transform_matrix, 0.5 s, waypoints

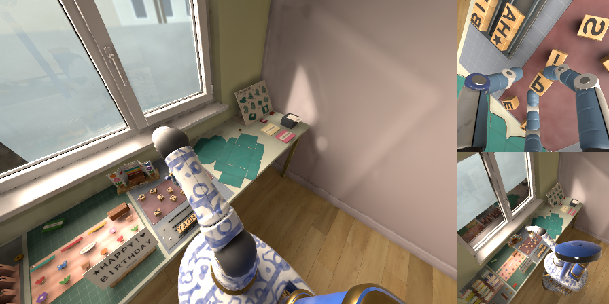R 497 -99 828, -43 -5 -90, 90 9 -43, 33, tips 0 -24 147, 22 12 147, -22 13 147. Base. Head -46 44. Camera -2 92 1536, 50 -52 -69, -72 -69 0
matrix: -0.101 0.897 -0.431 0.497 0.995 0.090 -0.048 -0.099 -0.004 -0.433 -0.901 0.828; gripper: 0.033; thumb: 0.000 -0.024 0.147; index: 0.022 0.012 0.147; middle: -0.022 0.013 0.147
base: 0.000 0.000 0.000
head: -0.803 0.767

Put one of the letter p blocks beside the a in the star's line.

matrix: -0.930 0.335 -0.154 0.421 0.368 0.837 -0.405 -0.054 -0.007 -0.433 -0.901 0.828; gripper: 0.018; thumb: 0.000 -0.025 0.147; index: 0.019 0.011 0.146; middle: -0.018 0.010 0.146
